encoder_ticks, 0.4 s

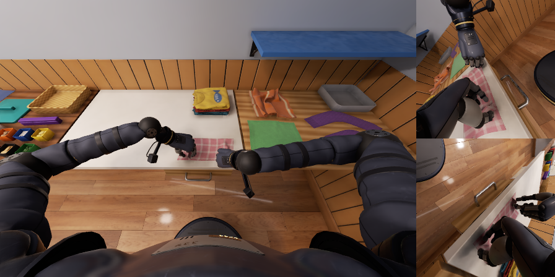R joints 69 40 -104 130 24 -70 0, 424 -101 823, 59 -38 -71, 11 91 -40, 9, tips 15 30 125, 15 64 126, 7 44 74, -10 40 66, -22 40 60. L joints 56 48 -76 112 80 -53 -35, 438 91 829, 10 0 -99, -2 100 0, 11, tips 15 -28 125, 15 -66 126, 6 -44 74, -10 -40 66, -21 -39 59. Torso joints 674. Base. Head 0 53. Camera 124 0 1377, 60 0 -80, 0 -100 0
2836,2504,860,3524,2315,1248,2050,9,15,30,125,15,64,126,7,44,74,-10,40,66,-22,40,60,2687,2595,1184,3318,2961,1448,1649,11,15,-28,125,15,-66,126,6,-44,74,-10,-40,66,-21,-39,59,674,0,0,2048,2047,2655

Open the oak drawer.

2854,2604,880,3589,2378,1353,2022,9,15,29,125,15,63,126,7,44,74,-10,41,66,-21,40,60,2700,2609,1195,3339,2975,1432,1659,11,15,-28,125,15,-65,126,6,-44,74,-10,-41,66,-21,-39,59,674,0,0,2048,2047,2655
